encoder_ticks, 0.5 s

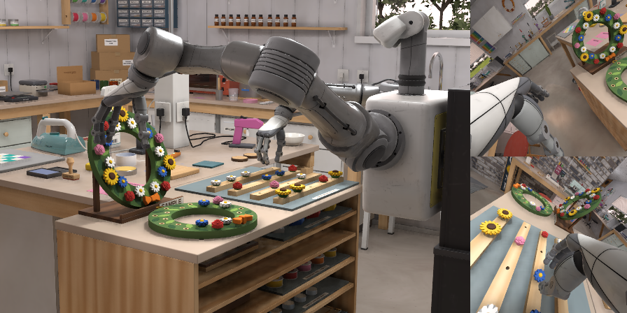R joints 62 74 -54 88 118 -68 -50, 659 -381 954, 0 0 -100, 32 95 0, 36, tips 14 24 134, 25 76 135, 6 76 135, -11 43 72. L joints 34 117 -22 120 100 -56 33, 523 497 1152, 0 0 -100, -100 0 0, 104, tips 9 10 133, 25 -112 135, 6 -113 135, -11 -113 131. Torso joints 665. Base. Camera -546 1704 1421, 53 -82 -19, -84 -54 1
2755,2894,1434,3046,3388,1276,1481,36,14,24,134,25,76,135,6,76,135,-11,43,72,2437,3381,1799,3413,3185,1406,2421,104,9,10,133,25,-112,135,6,-113,135,-11,-113,131,665,0,0,2048

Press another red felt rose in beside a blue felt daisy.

2733,2917,1456,2863,3417,1207,1368,36,14,24,134,25,76,135,6,77,135,-11,43,72,2437,3380,1800,3412,3184,1404,2420,104,9,10,133,25,-112,135,7,-113,135,-11,-113,131,664,0,0,2048
